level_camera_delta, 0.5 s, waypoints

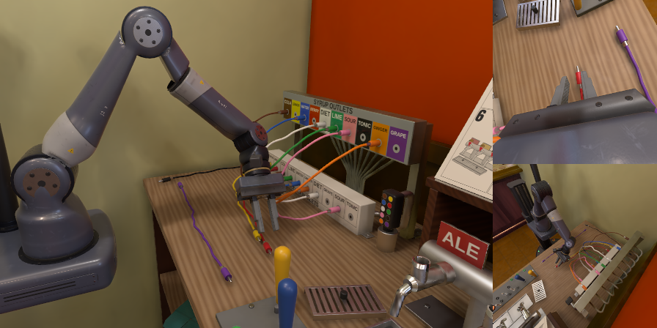R 51 400 722, 18 79 -59, -95 0 -30, 25. Base. Camera 1335, 0 32 95, 100 0 0

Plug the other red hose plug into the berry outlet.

R498529497500511500494 B500500500
